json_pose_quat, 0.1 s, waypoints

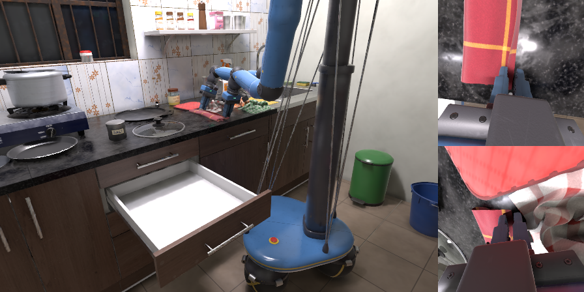R 557 -292 821, 32 30 -90, -58 -69 -44, 11. L 374 -144 822, 30 -10 -95, -63 -76 -12, 13. Base. Camera 61 1174 1182, 25 -90 -37, -97 -25 -4
{"right": {"position": [0.557, -0.292, 0.821], "rotation": [0.201, -0.913, 0.341, -0.101], "gripper": 0.011}, "left": {"position": [0.374, -0.144, 0.822], "rotation": [0.006, -0.925, 0.344, -0.162], "gripper": 0.013}, "base": [0.000, 0.000, 0.000]}

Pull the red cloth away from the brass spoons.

{"right": {"position": [0.557, -0.292, 0.822], "rotation": [0.195, -0.913, 0.343, -0.099], "gripper": 0.016}, "left": {"rotation": [0.001, -0.924, 0.347, -0.159]}}
